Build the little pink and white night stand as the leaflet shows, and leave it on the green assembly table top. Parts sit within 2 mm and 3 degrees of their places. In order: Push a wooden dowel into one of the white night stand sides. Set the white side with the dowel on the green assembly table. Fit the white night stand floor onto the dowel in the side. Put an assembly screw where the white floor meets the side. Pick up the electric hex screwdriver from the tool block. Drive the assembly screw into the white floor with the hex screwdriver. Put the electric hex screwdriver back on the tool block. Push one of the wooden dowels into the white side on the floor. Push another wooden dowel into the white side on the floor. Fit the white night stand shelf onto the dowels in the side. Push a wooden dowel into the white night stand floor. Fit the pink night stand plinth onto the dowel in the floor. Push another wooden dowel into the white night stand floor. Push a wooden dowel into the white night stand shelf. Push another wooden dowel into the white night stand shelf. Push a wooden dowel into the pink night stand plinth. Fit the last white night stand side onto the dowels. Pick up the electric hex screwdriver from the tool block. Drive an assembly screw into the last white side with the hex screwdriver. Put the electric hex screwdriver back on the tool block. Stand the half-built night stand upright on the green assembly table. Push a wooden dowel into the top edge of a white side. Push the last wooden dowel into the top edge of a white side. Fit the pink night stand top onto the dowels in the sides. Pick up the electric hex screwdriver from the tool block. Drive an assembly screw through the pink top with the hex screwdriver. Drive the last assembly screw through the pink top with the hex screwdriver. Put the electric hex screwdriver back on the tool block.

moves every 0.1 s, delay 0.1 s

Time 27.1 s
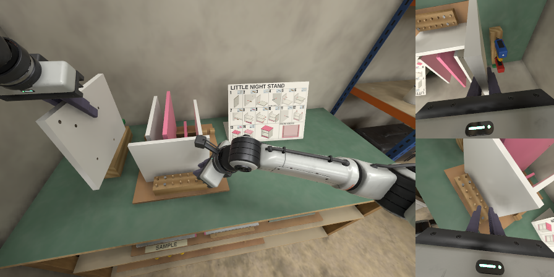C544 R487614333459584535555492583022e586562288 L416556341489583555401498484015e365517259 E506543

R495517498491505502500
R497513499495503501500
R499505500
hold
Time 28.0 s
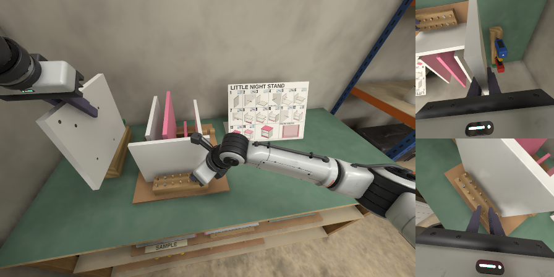C544 R485621333460587530560500580022e583565288 L418554342491582556402501482015e366516260 E506543

R501515500 L525453510507493489500
R501510500501500500478 L526457511507493489500
R500506499 L529463513507493488500e513478510
L532469515507493487500e515479511
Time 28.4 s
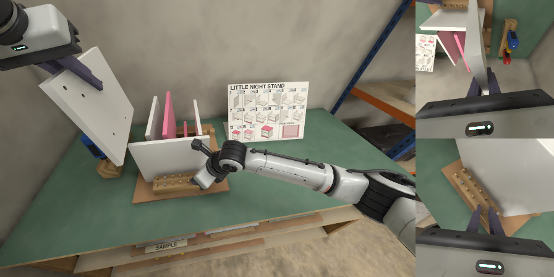C544 R485626333460587530560500580007e583568287 L431534348500577563407523471015e371506264 E506543

L536477516507492487500e516481513
L539484517507492487500
L541490518507492487500
L541493519507492487500
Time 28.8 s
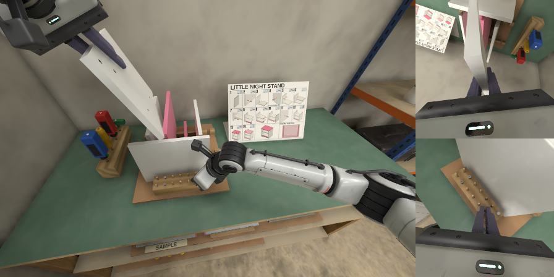C544 R485626333460587530560499580006e583568287 L446529355505571570416541464015e379499272 E506543

L542494519507492487500
L539495517506493488500e523488517
L524496510504496492500e514492509
L507497503
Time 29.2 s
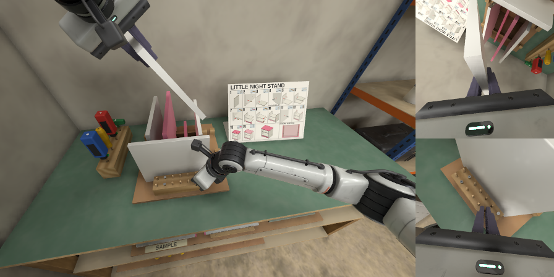C544 R485626333460586530560500580006e582568287 L461527362508565576428557459015e388494279 E506543

hold
R500498500
R501486500
R501472500
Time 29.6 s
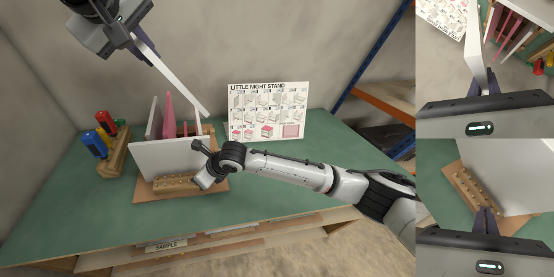C544 R485622333460586530560499580006e583567287 L461527362509565576428557460015e388494279 E506543

R501462497497502502500e505482506
R503456494495504504500e508480505 L500498499
R505452492494505505500e510480504 L501498499501500499500
R505450490493506506500
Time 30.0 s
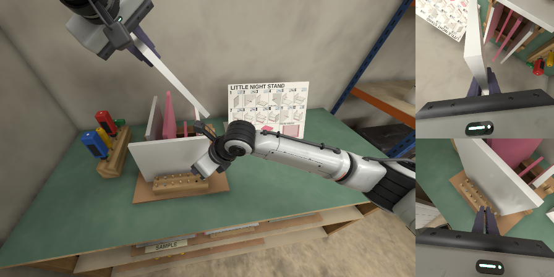C544 R487602330456586527565509576006e586559289 L461528362509565576429557460015e388494279 E506543

R505449490492506506500
R504448491492506506500
R504449491492507507500
R505449490493507507500
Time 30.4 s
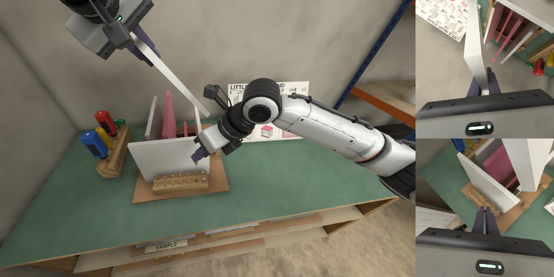C544 R488582327451584522570523568006e589551290 L461527362509565576429557460015e388494279 E506543

R505449490493506506500
R505449491493506506500
R504449491492506506500
R505448491492507506500e501474502
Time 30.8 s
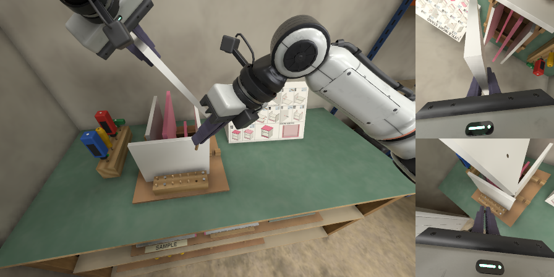C544 R491559323445582518573536558006e590542291 L461527362509565576429557460015e388494279 E506543

R504448491493507507500
R504449493492507507500
R502449499491507508500
R499449506490508508500
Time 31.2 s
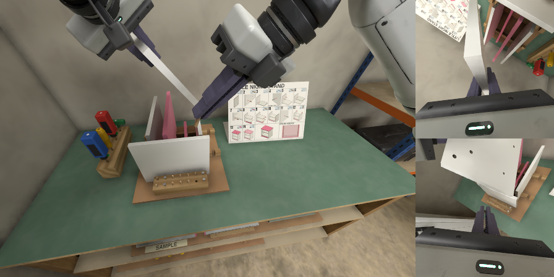C544 R492534321437577514574553542006e589532292 L461528362509565576429557460015e388494279 E506543

R495455516490509509500
R490462525490509510500
R486473536490509511500
R484482544490510511500
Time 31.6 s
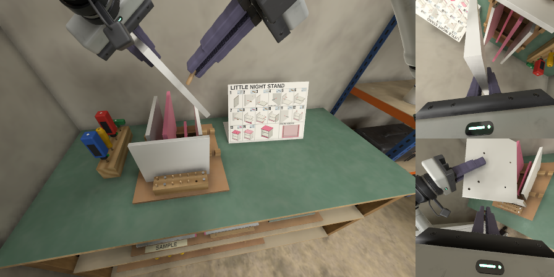C544 R488519333428569510569569522006e582525295 L461528362509565576429557460015e388494279 E506543

R482487547490510511500
R481490545491509510500
R481498530494506507500
R482505513497504504500
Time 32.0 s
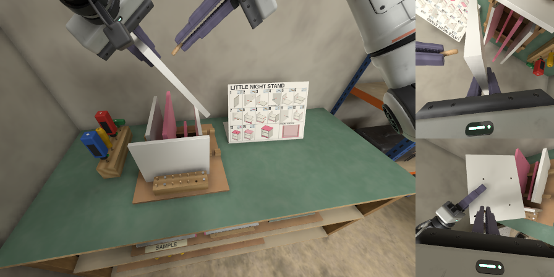C544 R480516349421561510562579506006e571522297 L461528362509565576429557460015e388494279 E506543

R489505504
R496503500
hold
hold
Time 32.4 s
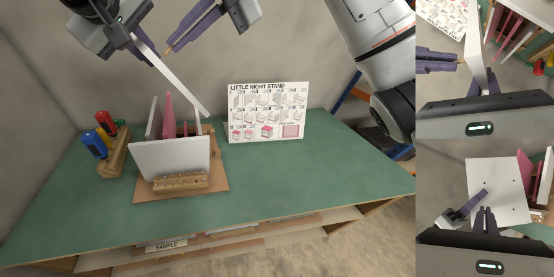C544 R477517349421560511561579505006e569524298 L461528362509565576429557460015e388494279 E506543

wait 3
R500499499
L499497499
hold
L500497499
hold
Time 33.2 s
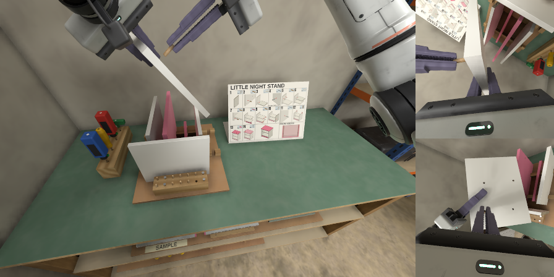C544 R477517349421560511561579505006e569524298 L461527362509565576429557460015e388494279 E506543

hold
R497503497499500500500
R494506495
R493506496499499501500
R495504497
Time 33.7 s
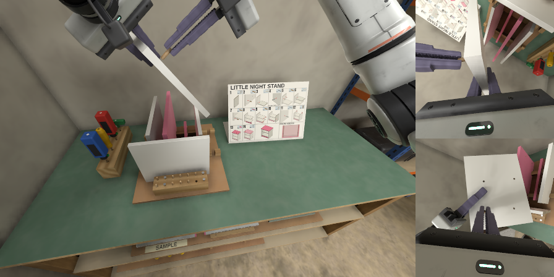C544 R475520348420560509560580504006e569525298 L461527362509565576429557460015e388494279 E506543

R495504496500500500500e502499500
R493505495e501501500
R493505494e498503501
R491506494e499504500
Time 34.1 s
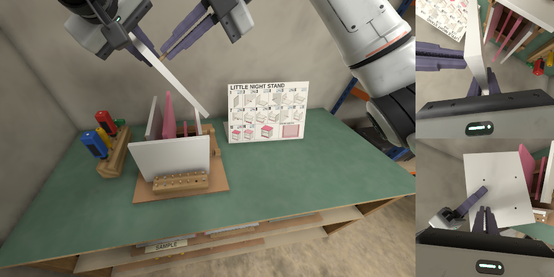C544 R473521347421560511561579504006e570526298 L461528362509565576428557460015e387494279 E506543

R489508493e497504501
R489508492
R490506493
R491505493
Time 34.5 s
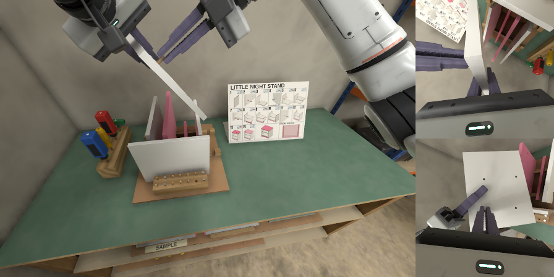C544 R472522346421560511561579503006e570527298 L460528361509565576427556461015e387495278 E506543

hold
R492504494
R493503495
R497500497
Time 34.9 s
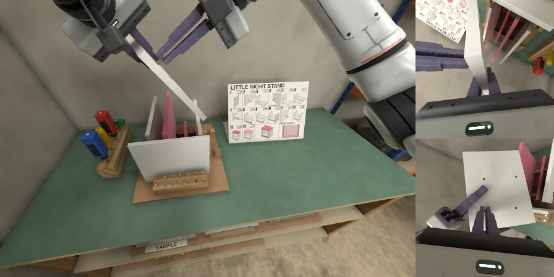C544 R472522346421560511561579503006e570527298 L460528361509565576427556461015e387495278 E506543

R501497499499498500516
R501497499
R500499499
hold
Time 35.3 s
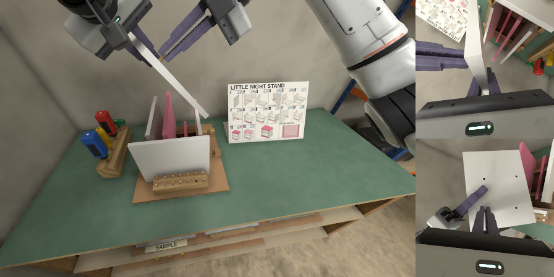C544 R473521346421560510561579504010e569526298 L461527362509565576428557460015e388494279 E506543

hold
hold
hold
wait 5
R502498500500500500514
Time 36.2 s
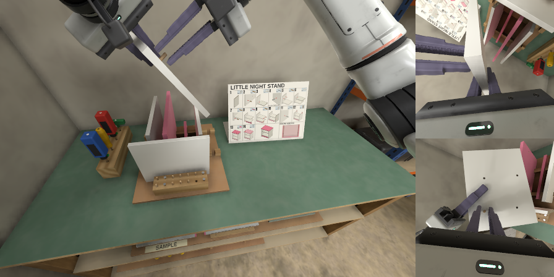C544 R473521346421560509561579504022e569526298 L461527362509565576429557460015e388494279 E506543

R512493506499501500500
R522488512498502499500
R517491509
L497499498
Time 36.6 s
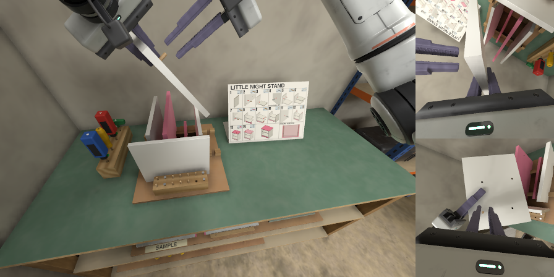C544 R479518350421561510561579501036e570523297 L461527362509565576429557460015e388494279 E506543

L478501489497498501500
R500501499499502500500 L458504480494496504500
R501510499495506499500 L449505476493496504500
R502521499490510497500 L449506476492496504500e477512477
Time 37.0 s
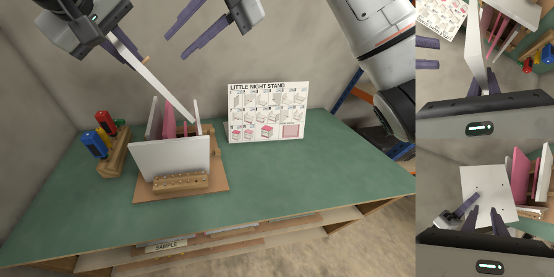C544 R479521350423562511562578493036e571524298 L444530354502572569428549451015e380498273 E506543

R503526500487511496500 L449505477491495505500
R503526500487511496500 L449505476492495505500
R503526499488512496500 L448506476492495504500
R503525499488512497500 L452506477492496504500
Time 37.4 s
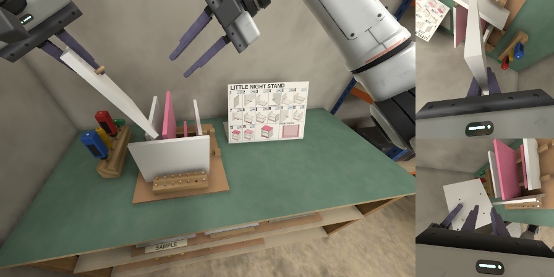C544 R480531350428568512563572470036e572528298 L424533345493580559428538441015e371505264 E506543

R503525499487512497500 L471502485
R504526499487512496500 L491499495499499501500
R504526499488512496500e502503500
R503526499488511496500
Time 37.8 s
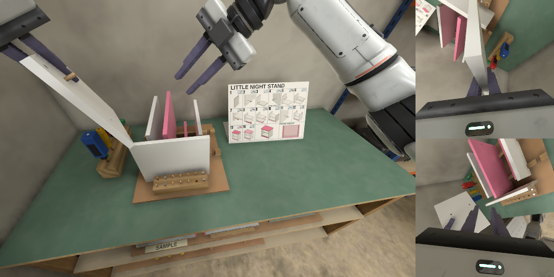C544 R481543349434574511559560446036e573530297 L416534341490583555429533438015e369508261 E506543

R503525499487511497500
R503525499487512497500
R503525499488512496500
R503525498488512496500
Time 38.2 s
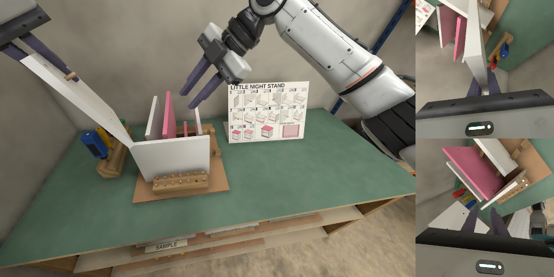C544 R483554349439579507550545426036e573533298 L416534341490583555429533438015e369508261 E506543

R503525498487512496500
R503525498487511496500
R502525498488511497500
R502525498488512497500
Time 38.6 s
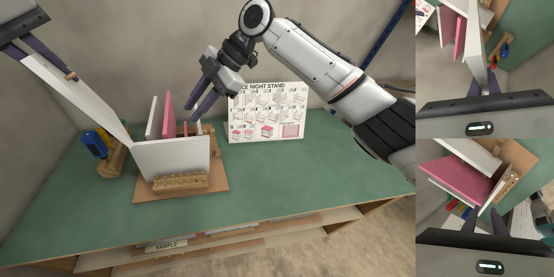C544 R484565348445583501538526411036e571536298 L416534341490583555429533438015e369508261 E506543

R503525498488512496500
R503525498488512496500
R502524498488512497500e495505501
R502522498489511497500e495504501
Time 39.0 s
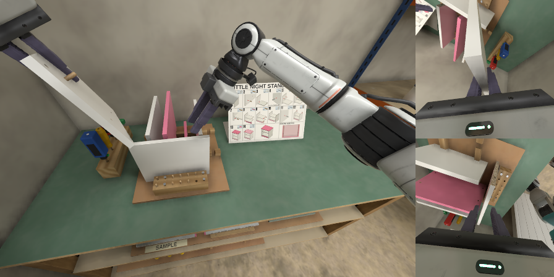C544 R485576348449586495521507402036e569540298 L416534341490583555429533438015e369508261 E506543

R502513499493506498500e496502500 Le501497498
R501505499497502499500
hold
hold
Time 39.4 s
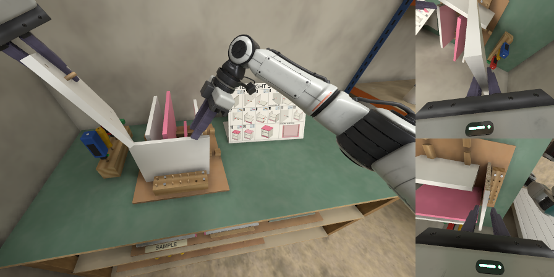C544 R485580347451587492515500401036e567540299 L416533341490583556429533438015e369507261 E506543

hold
R493512500
R485524499
R480533497
R480535497
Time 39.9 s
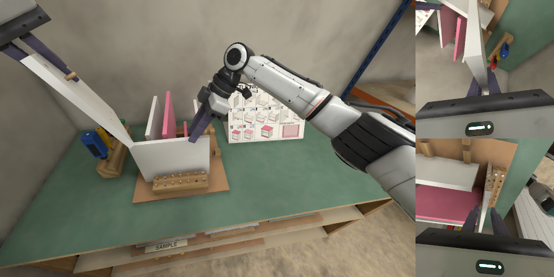C544 R480589347451587492515500401036e564545298 L416534341490583555429533438015e369507261 E506543

R479536496
R481534497
R486525498
R492514499
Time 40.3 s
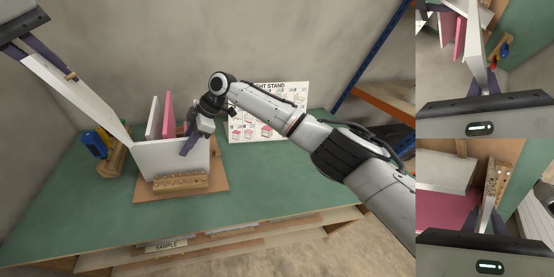C544 R472602346451587492516500401036e557551297 L416534341490583555429533438015e369507261 E506543

R497506499
hold
hold
R500499500500500500464
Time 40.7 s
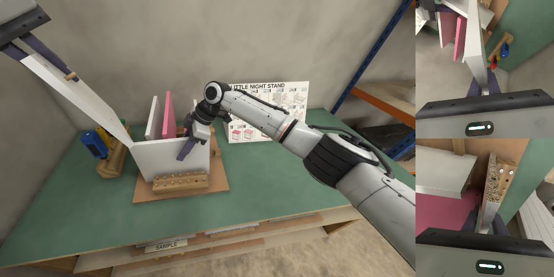C544 R471605346450587492515500401036e557552297 L416534341490583555429533438015e369507261 E506543

hold
hold
hold
hold
hold
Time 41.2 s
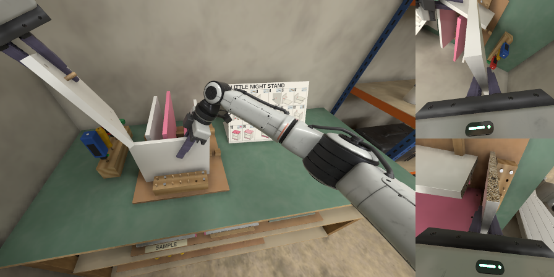C544 R471605346451587492515500401015e557552297 L416534341490583555429533438015e369507261 E506543

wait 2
L521494499
L542491498
L553489499
R501497500 L552489499e530468520
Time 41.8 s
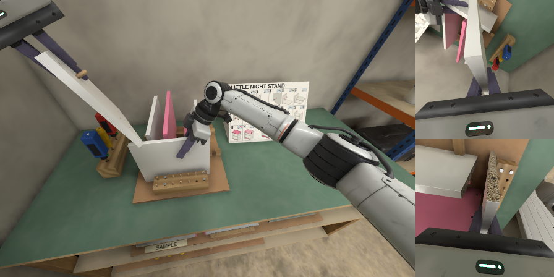C544 R471605345451587492515500401015e556552297 L428532341490583555429533438015e376499267 E506543

R501484500 L549489499501500500500e532469517
R502468499 L549490498e534473517
R507459497501500501500 L550490497e536476517
R516459493 L546490498e535479514
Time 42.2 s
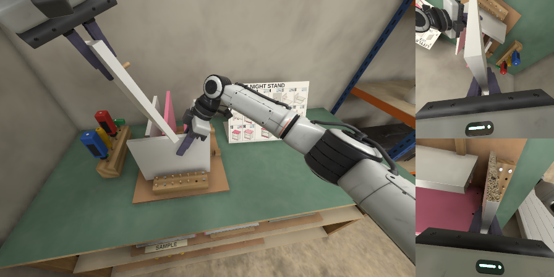C544 R472595345452587493515500401015e558547298 L453528340489583555429532437015e392486275 E506543

R525465482 L529493498e522488507
R530472470e545496495 L510496499e507496502
R530478462e547499491 Le499500499
R526481461e539500490
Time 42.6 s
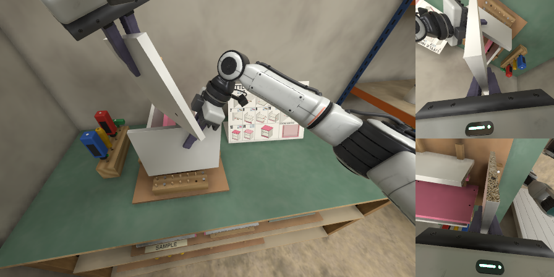C544 R483583336451587494515501401015e576545296 L460526340489583555429533438015e398483277 E506543

R516489475e523501493
R505495491e509499497
Re500500500
hold
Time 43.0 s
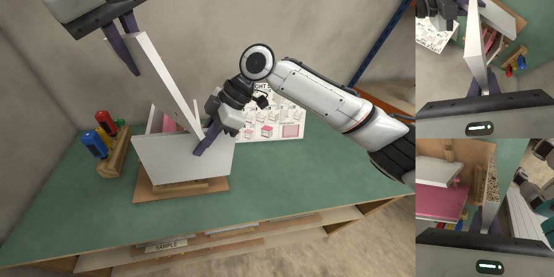C544 R488580327451587493515500401015e582544294 L460526340489583555429533438015e398483277 E506543

hold
hold
hold
hold
R500497500500500502500
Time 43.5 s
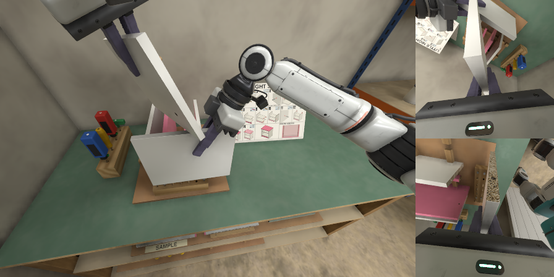C544 R488580328451587493515500401015e582545294 L460526340489582556429533438015e398483277 E506543

hold
hold
hold
B500500498
B500500493
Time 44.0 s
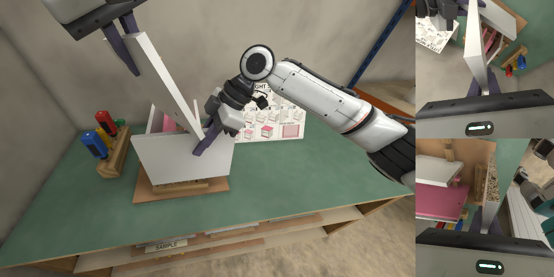C544 R488580328451587493515500401015e582545295 L460526340490582556429533438015e397483277 E506543

B500500486
B500500477
B500500469
L502498499 B500500462
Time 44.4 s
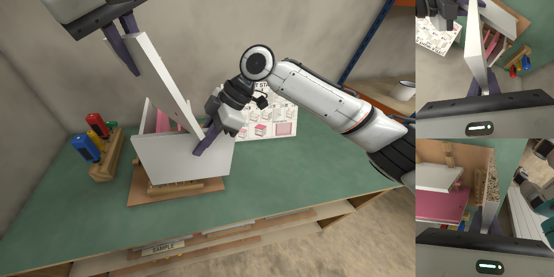C544 R488580328451587493515500401015e582545294 L460526340490582556429533438015e398483277 E506543

B500500455
R501498500 B500500449
B500500443
B500500438
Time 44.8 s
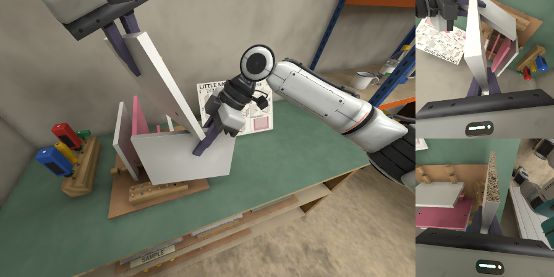C544 R488580328450587493515500401015e582545294 L460526340489582556429533438015e398483277 E506543

R501497499 B500500432
B500500428
L501498499 B500500425
B500500422
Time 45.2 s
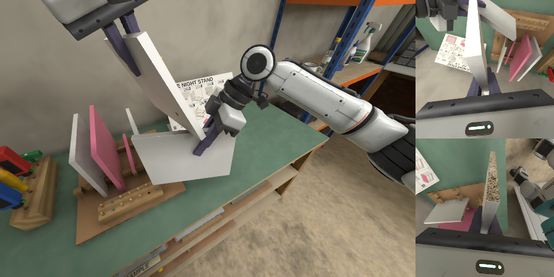C544 R489580328450587493515500401015e582545294 L460526341490583555429533438015e398483277 E506543

B500500420
B500500418
B500500418
B500500418
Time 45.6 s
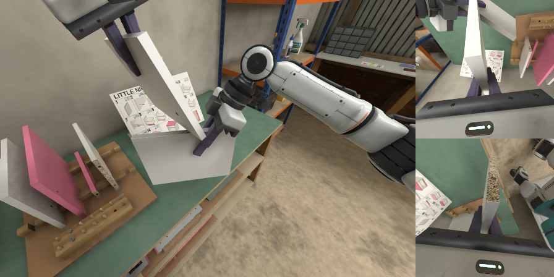C544 R489580328450587493515500401015e582545294 L460526341490583555429533438015e398483277 E506543

B500500419
L500498498501501501500 B500500421
R500498499499500500500 B500500423
B500500426
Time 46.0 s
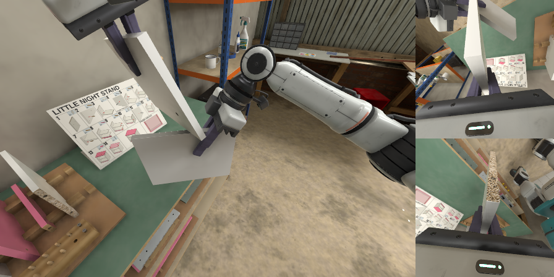C544 R488580328451587492515500401015e582545294 L460526340489582556428533438015e398483277 E506543

L500498499500500500500 B500500430
B500500435
R500497499 B500500440
B500500445
